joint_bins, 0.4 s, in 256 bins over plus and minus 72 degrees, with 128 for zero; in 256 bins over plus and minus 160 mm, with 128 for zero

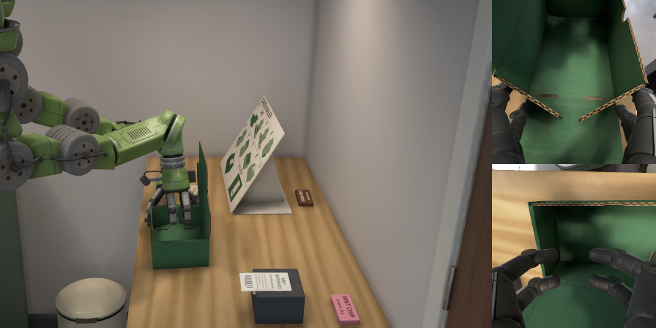R joints -33 2 68 23 28 -119 -10, 501 12 101, 6 -21 -98, 14 97 -20, 36, tips 19 -26 131, 18 26 130, -18 26 130, -18 -26 130. L joints 17 15 39 21 80 -118 11, 520 167 32, -9 -70 -71, -99 13 0, 126, tips 18 77 145, 18 -84 141, -18 -69 147, -18 69 147. Torso joints 774. Base. Camera 161 -1429 861, 31 87 -37, 95 -32 4

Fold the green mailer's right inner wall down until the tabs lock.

147 98 138 149 136 144 103 48 128 131 127 128 122 126 128 122 126 128 133 126 128 128 128 128 128 128 128 255 128 128 128 128 128 128 128 128 128 128 128 128 128 128 128 128
